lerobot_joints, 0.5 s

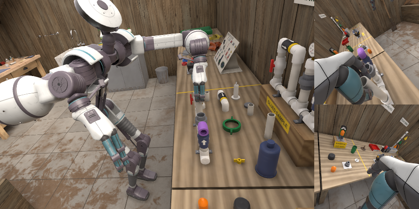R joints 109 113 -71 135 -109 76 -124, 439 -569 338, 1 1 -100, 85 -52 1, 119, tips 21 -14 152, 30 130 154, 6 130 155. L joints 107 37 -79 114 85 -61 4, 619 -63 250, -2 0 -100, -30 95 0, 25, tips 22 -34 153, 34 -80 154, 9 -78 154. Torso joints 459. Base. Camera 802 -898 757, -39 76 -52, 92 35 -18
{"right_j1.pos": 109.3, "right_j2.pos": 113.2, "right_j3.pos": -70.9, "right_j4.pos": 134.9, "right_j5.pos": -108.8, "right_j6.pos": 75.8, "right_j7.pos": -123.7, "right_grip.pos": 100, "right_thumb_x.pos": 21.3, "right_thumb_y.pos": -13.6, "right_thumb_z.pos": 151.9, "right_index_x.pos": 29.9, "right_index_y.pos": 129.6, "right_index_z.pos": 153.6, "right_middle_x.pos": 5.8, "right_middle_y.pos": 130.3, "right_middle_z.pos": 154.5, "left_j1.pos": 107.4, "left_j2.pos": 36.9, "left_j3.pos": -79.4, "left_j4.pos": 113.6, "left_j5.pos": 85.3, "left_j6.pos": -61.0, "left_j7.pos": 3.8, "left_grip.pos": 21, "left_thumb_x.pos": 21.8, "left_thumb_y.pos": -34.0, "left_thumb_z.pos": 152.7, "left_index_x.pos": 33.6, "left_index_y.pos": -79.9, "left_index_z.pos": 154.0, "left_middle_x.pos": 8.9, "left_middle_y.pos": -78.3, "left_middle_z.pos": 154.0, "t1.pos": 459.5, "forward.pos": 0.0, "left.pos": 0.0, "turn_left.pos": 0.0}

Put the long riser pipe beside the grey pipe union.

{"right_j1.pos": 109.3, "right_j2.pos": 113.2, "right_j3.pos": -70.9, "right_j4.pos": 134.9, "right_j5.pos": -108.8, "right_j6.pos": 75.8, "right_j7.pos": -123.7, "right_grip.pos": 100, "right_thumb_x.pos": 21.2, "right_thumb_y.pos": -13.5, "right_thumb_z.pos": 151.9, "right_index_x.pos": 30.0, "right_index_y.pos": 129.5, "right_index_z.pos": 153.6, "right_middle_x.pos": 5.7, "right_middle_y.pos": 130.2, "right_middle_z.pos": 154.5, "left_j1.pos": 106.3, "left_j2.pos": 36.8, "left_j3.pos": -80.1, "left_j4.pos": 113.6, "left_j5.pos": 83.7, "left_j6.pos": -60.5, "left_j7.pos": 3.8, "left_grip.pos": 8, "left_thumb_x.pos": 22.6, "left_thumb_y.pos": -48.2, "left_thumb_z.pos": 149.3, "left_index_x.pos": 32.6, "left_index_y.pos": -73.3, "left_index_z.pos": 152.4, "left_middle_x.pos": 8.4, "left_middle_y.pos": -71.1, "left_middle_z.pos": 151.3, "t1.pos": 459.6, "forward.pos": 0.0, "left.pos": 0.0, "turn_left.pos": 0.0}
